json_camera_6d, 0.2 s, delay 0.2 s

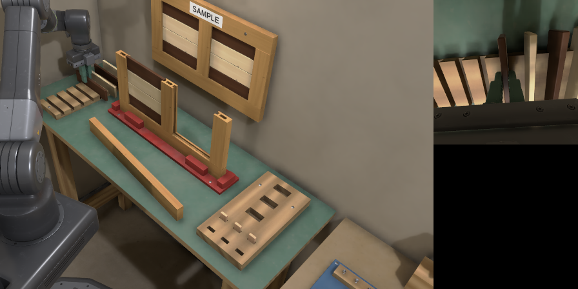R -479 -244 1606, -8 75 66, 68 -45 59, 9. Base. Camera 973, 8 -74 -66
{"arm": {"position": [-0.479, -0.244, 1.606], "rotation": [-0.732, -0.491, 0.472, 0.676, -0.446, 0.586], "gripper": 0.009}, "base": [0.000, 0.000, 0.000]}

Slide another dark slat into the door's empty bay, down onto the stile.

{"arm": {"position": [-0.471, -0.298, 1.556], "rotation": [-0.733, -0.491, 0.471, 0.676, -0.447, 0.586], "gripper": 0.000}, "base": [0.000, 0.000, 0.000]}
